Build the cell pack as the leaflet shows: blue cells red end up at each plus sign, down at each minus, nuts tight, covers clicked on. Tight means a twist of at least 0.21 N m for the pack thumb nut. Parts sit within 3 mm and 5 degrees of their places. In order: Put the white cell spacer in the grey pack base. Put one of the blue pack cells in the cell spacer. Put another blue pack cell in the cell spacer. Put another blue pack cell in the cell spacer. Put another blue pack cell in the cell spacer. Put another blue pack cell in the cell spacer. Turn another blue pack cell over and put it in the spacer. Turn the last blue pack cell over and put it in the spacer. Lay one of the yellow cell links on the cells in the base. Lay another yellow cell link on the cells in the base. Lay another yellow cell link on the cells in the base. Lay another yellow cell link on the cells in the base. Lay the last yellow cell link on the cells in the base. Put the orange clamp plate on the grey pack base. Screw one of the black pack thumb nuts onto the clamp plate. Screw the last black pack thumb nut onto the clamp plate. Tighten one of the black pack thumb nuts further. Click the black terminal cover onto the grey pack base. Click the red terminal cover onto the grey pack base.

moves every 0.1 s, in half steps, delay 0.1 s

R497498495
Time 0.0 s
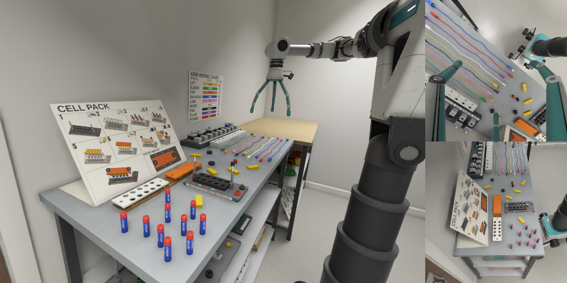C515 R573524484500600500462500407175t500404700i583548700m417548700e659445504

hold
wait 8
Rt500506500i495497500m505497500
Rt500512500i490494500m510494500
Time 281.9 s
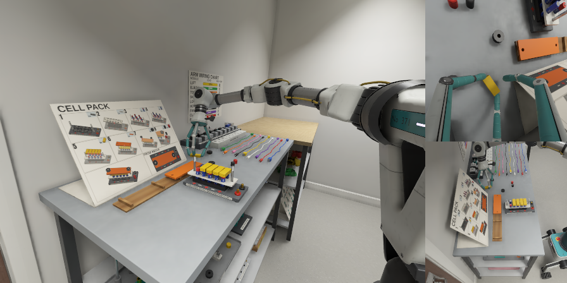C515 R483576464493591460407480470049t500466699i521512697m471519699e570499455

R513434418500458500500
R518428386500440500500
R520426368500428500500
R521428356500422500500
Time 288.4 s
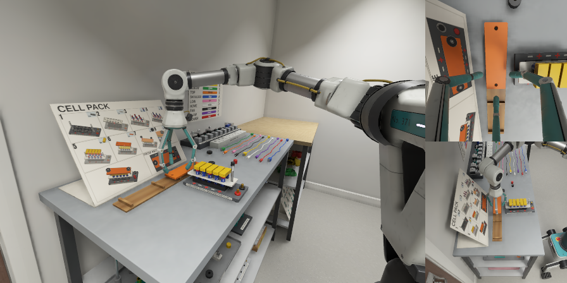C515 R470570408500600500549500413071t500458699i536521699m464521699e552483441

hold
hold
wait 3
R501510498
R503520499498502499500
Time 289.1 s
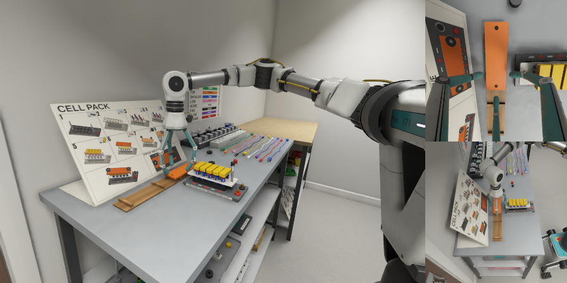C515 R470571408500600500549500413071t500458699i536521699m464521699e552484441

R503528499
R503528499
hold
R501510496
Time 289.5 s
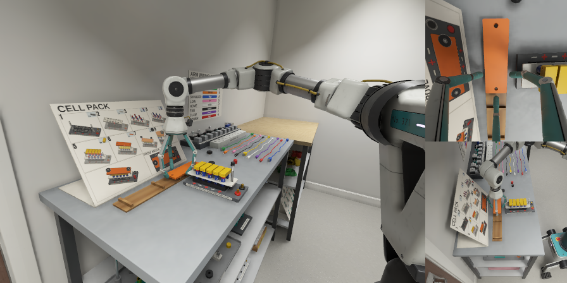C515 R470575408500600499548499412071t500458699i536521699m464521699e551486442

hold
hold
hold
Rt500502500i498499500m502498500
Rt500505500i496498500m504497500
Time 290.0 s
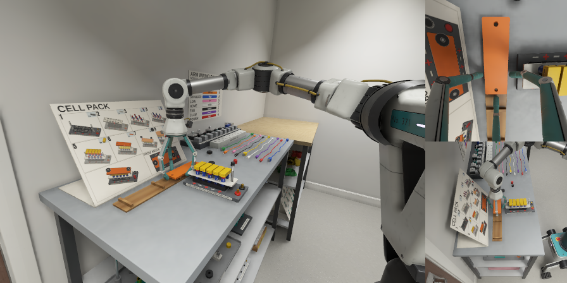C515 R470576408501600499548499413070t500458699i536520699m464521699e551486442

Ri496498500
Rt500504500i496498500m504498500
Rt500504500i496498500m504498500
Rt500499500i501500500m504498500
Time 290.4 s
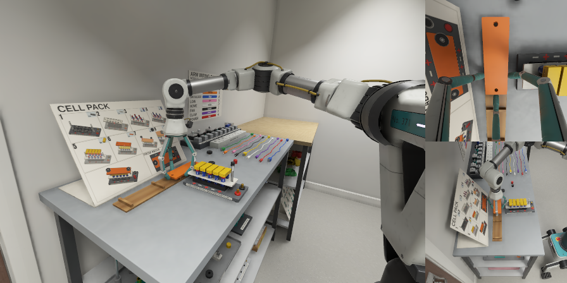C515 R470576408500600499548499412061t500463699i532519699m469518699e551486442

Ri501500500m504498500
Rt500504499i495497499
Rt500510499i488493498m510494498
Rt500515498i482489496m516491496
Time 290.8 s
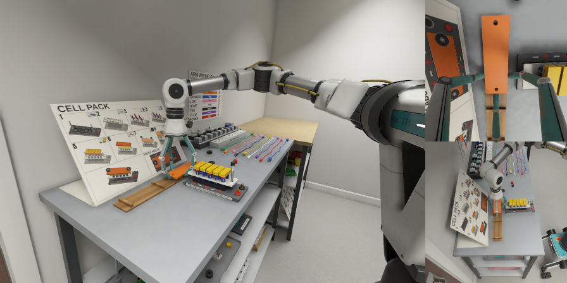C515 R470576408500600499548499412057t500464699i531519699m472516699e551486442

Ri482488496m517490495
Rt500513497m515491495
hold
Rm514492496
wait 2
R503472499
R505444497502498501500
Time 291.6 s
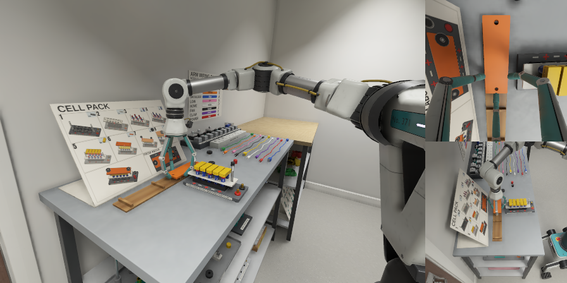C515 R470576408500600499548499412054t500465699i531519699m474515699e551486442

R514406496502490501500e521458500
R530382492500478500500e529450503
R553382491500454500500e550450515
R579396489500432500500i483487495m514493496
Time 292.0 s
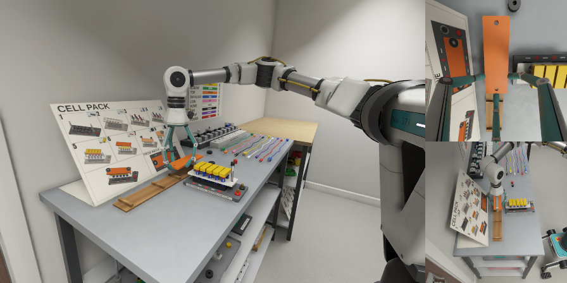C515 R472562408500600500554500416054t500465699i531519699m474515699e556479442

R598424488501416498500
R606444489501410498500
R607464487501408498500
R606474489501408498500
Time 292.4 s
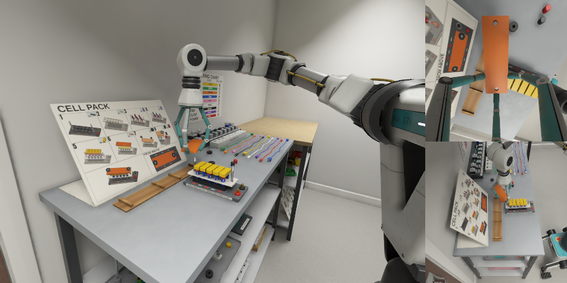C515 R487550407500600500585500448054t500465699i531518699m474516699e568476448

R607484487501408498500
R607490487501406498500e573518533
R607498487501406498500e576520532
R605504486501408498500e577522530
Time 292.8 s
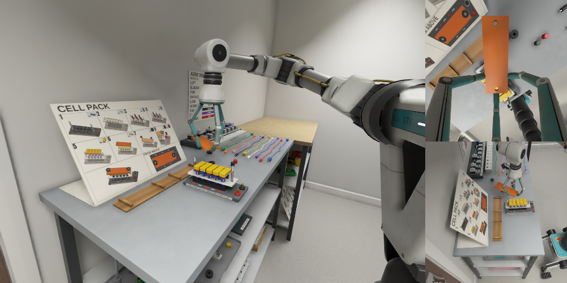C515 R504548405500600500600500497054t500465699i531518699m474516699e580478454

R598512488501414498500e571526526
R587518489501424498500
R563524492501446498500
R540528493501466498500
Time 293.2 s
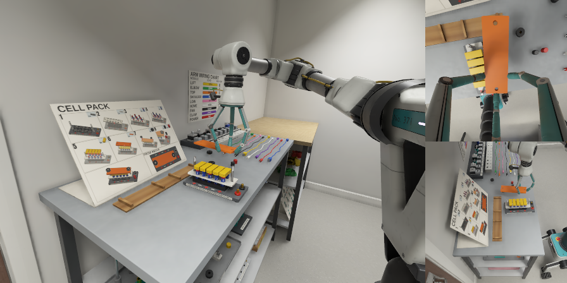C515 R519550403500600501590500543054t500465699i531518699m474516699e590482457

R518522495
hold
R503504497
hold
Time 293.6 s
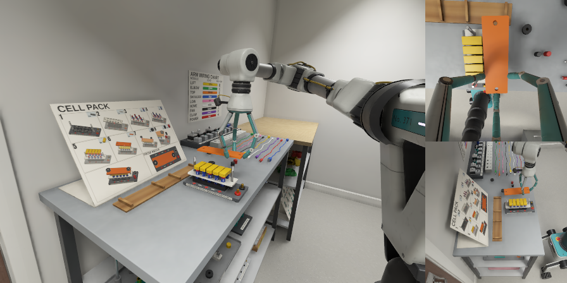C515 R523553403501600501585499552054t500465699i531518699m474516699e591484458

hold
hold
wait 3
R493498481502500501500
R483500461m513492497
